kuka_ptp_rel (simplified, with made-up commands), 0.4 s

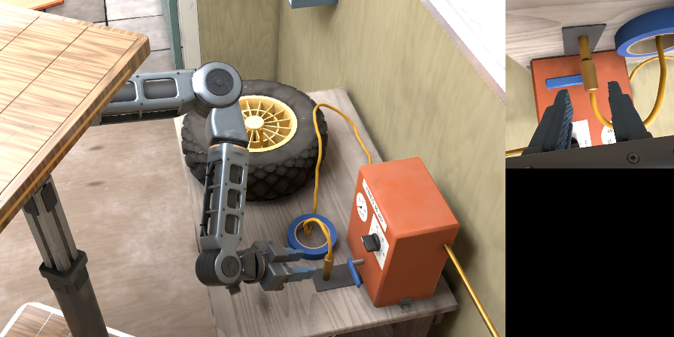R joints 48 88 122 113 -26 -99 -130, 405 -571 101, 63 -60 -50, 69 72 1, 40. Torso joints 147. Camera -337 -725 1165, 66 24 -72, 34 -94 0

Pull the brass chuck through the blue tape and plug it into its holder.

END
